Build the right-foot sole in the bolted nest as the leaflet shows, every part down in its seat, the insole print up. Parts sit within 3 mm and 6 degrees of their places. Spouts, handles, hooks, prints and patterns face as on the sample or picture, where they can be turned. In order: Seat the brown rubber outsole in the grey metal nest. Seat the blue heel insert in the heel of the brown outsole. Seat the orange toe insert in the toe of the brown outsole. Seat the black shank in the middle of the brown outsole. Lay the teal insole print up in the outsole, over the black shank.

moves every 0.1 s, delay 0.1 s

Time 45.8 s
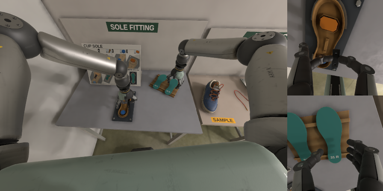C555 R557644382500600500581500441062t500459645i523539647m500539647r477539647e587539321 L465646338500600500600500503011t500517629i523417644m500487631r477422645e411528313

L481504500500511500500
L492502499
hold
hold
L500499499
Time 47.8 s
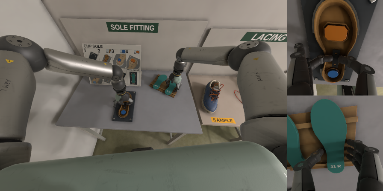C555 R556655382500600500581500442062t500459645i523539647m500539647r477539647e584546322 L462656342500600500600500494012t500517629i523413641m500487631r477422645e409538314

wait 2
Rt500503500i500496500m500496500r500496500 L498501498t500497499m500505498
Rt500507500i500495500m500495500r500495500 L498500498t500500501i500499500m500501500
R499499498t500510500i500495500m500495500r500495500 Lt500501500m500499500
Rt500505500i500495500m500495500r500495500 L499499499
Rt500505500i500495500m500495500r500495500 Lt500502500m500498500
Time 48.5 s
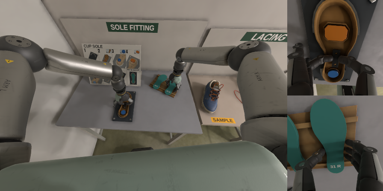C555 R556655382500600500581500442051t500466645i523534647m500534647r477534647e584546322 L461656342500600500600500494013t500517629i523413641m500487631r477422645e408538314

Rt500501500i500499500m500499500r500499500 L499497499i500501501m500498500
R500499499t500504499i500499499m500499499r500499499 L500493499t500505500i500495496m500494500r500491495
L499487499t500508500i500490493m500491500r500486492
Ri500498500m500499500r500499500 L495478502t500510500i500490492m500489500r500484490
R500498498i500497500 L488471507t500512500i500492494m500488500r500487491
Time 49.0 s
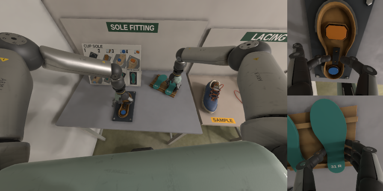C555 R556656382500600500581500442046t500468645i523533646m500532646r477532646e584546322 L461650342500600500600500494027t500524629i523407637m500479631r477411639e407534312

R499491498r500498500 L474474517m500490500r500490493
R498482498 L461480527i500496497
R495472496500498500500 L454488532i500496497r500495497e482503492
R489465493500496500500 L452494534i500496496r500496497e486509495
R475466486500494500500 L451498535i500496496e489513497
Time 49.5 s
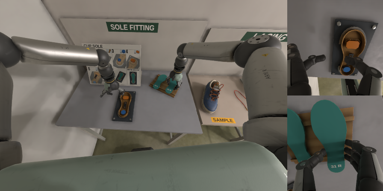C555 R554644381500600501583501444046t500468645i523532647m500531647r477531646e587539320 L440640357500600499600500494046t500533629i523402633m500469631r477399630e398531308

R463474478499493500500 L452499534e495513500
R456484473499492500500 L453501532i500498498r500498498
R452492473500491500500 L456500531501500500500
R453498473500490500500 L467499524
R452500471500490500500 L476499517
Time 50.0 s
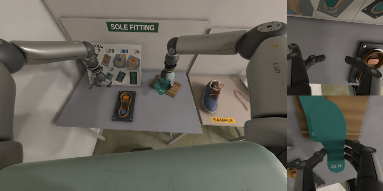C555 R531636368500600500591500458046t500468645i523532647m500531647r477531646e581533322 L417640375501600500600499494047t500533629i523404635m500469631r477400631e398536309

R453502471500490500500 L488499508
R453502472499490500500 Lr500497497
R452502472499489501500e466499507
R453502472500490501500e464501506
R452502472500491500500
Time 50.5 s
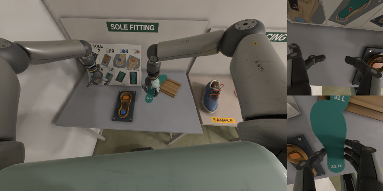C555 R504638353500600500597500476046t500468645i523532647m500531647r477531646e566533326 L414640377500600500600500494047t500533629i523404635m500469631r477400631e399537309

R453503472500491500500
R456504474500492501500
R461505476500494501500
R470505482500495500500
R480504487500497500500
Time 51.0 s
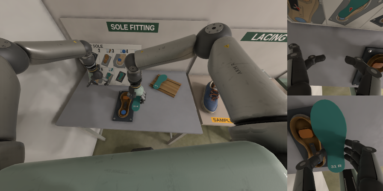C555 R482641341500600500599500490046t500468645i523532647m500531647r477531646e547537327 L414640377500600500600500494047t500533629i523404635m500469631r477400631e399537309

R490502493
R498500497
hold
hold
hold
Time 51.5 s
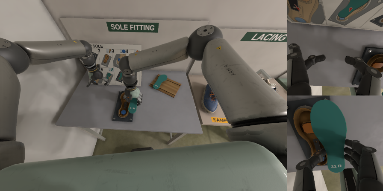C555 R478641339500600500600500491046t500468645i523532647m500531647r477531646e544537327 L414640377500600500600500494047t500533629i523404635m500469631r477400631e399537309

hold
R502499499 L501499498
L502499498
R502499500
hold
hold
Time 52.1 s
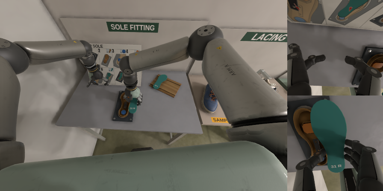C555 R479641339500600500600500491046t500468645i523532647m500531647r477531646e545537327 L414641377500600500600500494047t500533629i523404635m500469631r477400631e399537309

hold
R489501499
R477503499
R467506500501501500500
R464510501501502500500
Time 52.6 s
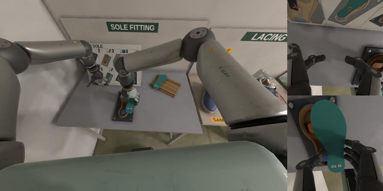C555 R470643340500600500599500490046t500468645i523532647m500531647r477531646e535540325 L414640377500600500600500494047t500533629i523404635m500469631r477400631e399537309

R473516500
R487518499
R497513500
R501507500
R503503499
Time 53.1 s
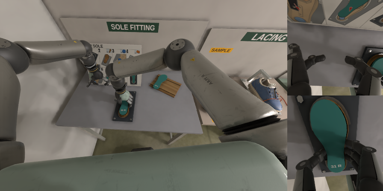C555 R462650340500600500599500489046t500468645i523532646m500531647r477531646e526545323 L414640377500600500600500494047t500533629i523404635m500469631r477400631e399537309

R502504498
R501504498
R500504497
R500505498
R500505499499500501500
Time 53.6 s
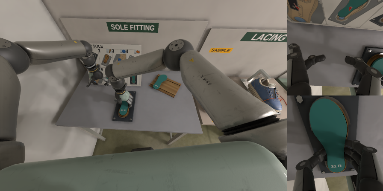C555 R462651340501600501599499489046t500468645i523533645m500531647r477531646e525546323 L414641378500600500600500494047t500533629i523404635m500469631r477400631e399537310

R501505499
R502505499
hold
hold
R502501498499500501500
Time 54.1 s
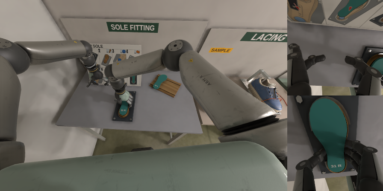C555 R462651341501600501599499488046t500468645i523532645m500531647r477531646e525546323 L414641378500600500600500494047t500533629i523404635m500469631r477400631e399537310

R502497497500500501500
R502498498500500501500
R503501499
R503502498
R502501497
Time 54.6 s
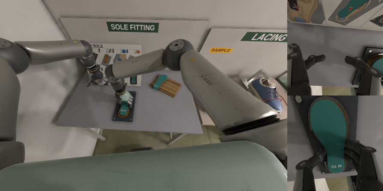C555 R462651340501600502599499488046t500468645i523532647m500531647r477531646e526546323 L414640377500600500600500494047t500533629i523404635m500469631r477400631e399537309

R501501497
R500501498
R499501498
R499501499
R500502499
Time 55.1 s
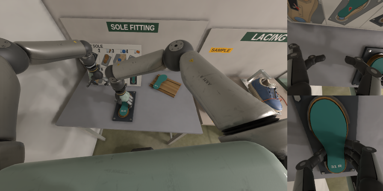C555 R462651340501600501599499488046t500468645i523533647m500531647r477532646e525546323 L414640377500600500600500494047t500533629i523404635m500469631r477400631e399537309

R501502499
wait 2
R502501499t500501500i500499500r500499500
Rt500501500i500500501r500500501
R501500499t500499500i500501500m500501500r500501500
Rt500499500
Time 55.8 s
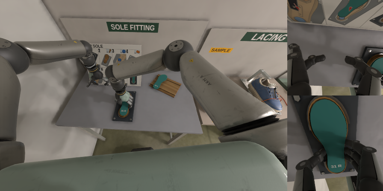C555 R462652340501600501599499488046t500468645i523533647m500532647r477532647e526546323 L414641377500600500600500494047t500533629i523404635m500469631r477400631e399537309

R501500499t500498500i500502500m500502500r500502500
R501498499t500498500i500502500m500502500r500502500
R501494499t500494500i500506500m500506500r500506500
R501489499t500491500i500510500m500509500r500510500
R502480500t500488500i500511500m500511500r500511500
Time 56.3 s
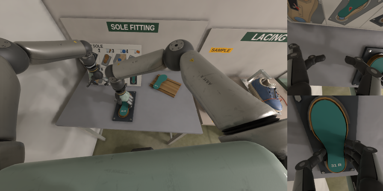C555 R462650339501600501599499488053t500464645i523536647m500535647r477536646e527545323 L414641377500600500600500494047t500533629i523404635m500469631r477400631e399537309

R503471501t500487500i500512500m500512500r500512500
R508462506t500487500i500511500m500512500r500511500
R514455513499500500500t500489500i500509500m500510500r500509500
R519456519i500505500
R521460522499500501500e517474499
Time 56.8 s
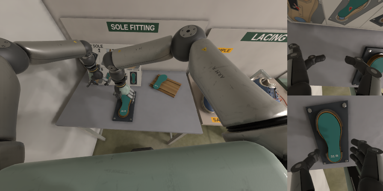C555 R466631344501600501599499488085t500448645i523552647m500551647r477551647e534532324 L414640377500600500600500494047t500533629i523404635m500469631r477400631e399537309

R519470518e512475497
R514480512e506480496
R507489506e501489497
hold
hold
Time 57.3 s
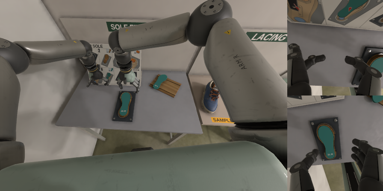C555 R473619351500600500599500488089t500446645i523553647m500553647r477553647e538523322 L414640377500600500600500494047t500533629i523404635m500469631r477400631e399537309

hold
hold
hold
hold
hold
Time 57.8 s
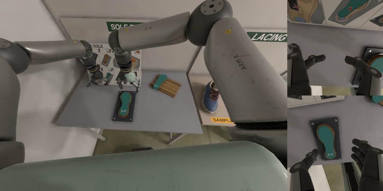C555 R473620351500600500599500488090t500446645i523553647m500553647r477553647e538523322 L414641377500600500600500494047t500533629i523404635m500469631r477400631e399537309

hold
hold
hold
hold
hold
